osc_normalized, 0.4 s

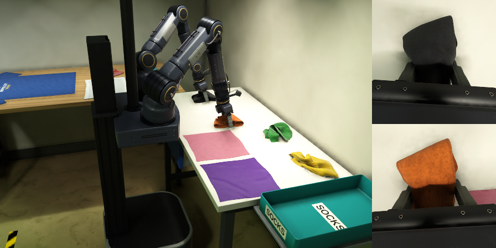R 464 -5 815, 26 0 -96, 0 -100 0, 68. L 460 352 816, 32 0 -95, 0 -100 0, 53. Base. Camera -187 -1434 1568, 25 86 -44, 96 -28 1

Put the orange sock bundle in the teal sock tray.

[-0.001, -0.001, -0.003, 0.000, 0.000, 0.000, -0.22, 0.005, 0.005, 0.001, 0.005, 0.010, 0.002, 0.08, 0.000, 0.000, 0.000]
